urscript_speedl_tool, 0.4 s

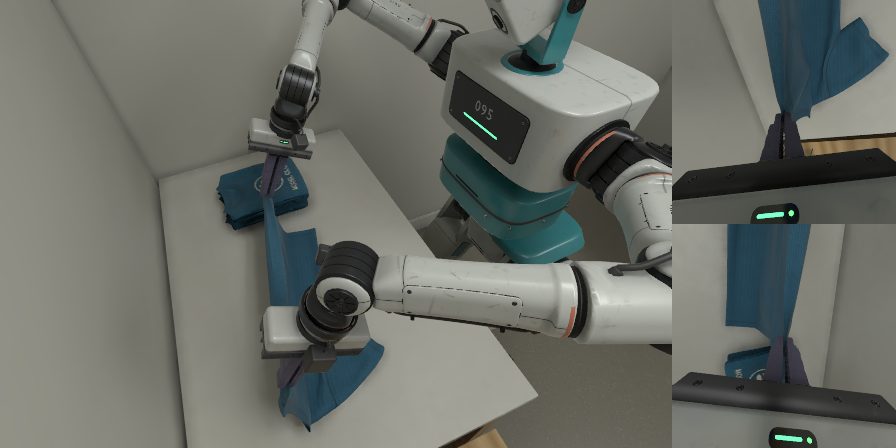R -189 558 604, -39 92 -8, -90 -39 -18, 5. L -106 557 188, -39 92 -8, 90 40 18, 4. Base. Camera 747, -4 75 66, 100 6 0

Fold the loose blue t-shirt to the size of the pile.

speedl(in_tool([-0.001, 0.009, 0.020, -0.02, 0.00, 0.00]), a=5) # right
rq_move(255) # right
speedl(in_tool([-0.001, -0.009, 0.021, 0.00, 0.00, 0.00]), a=5) # left
rq_move(255) # left
set_base([0.000, 0.000, 0.000])
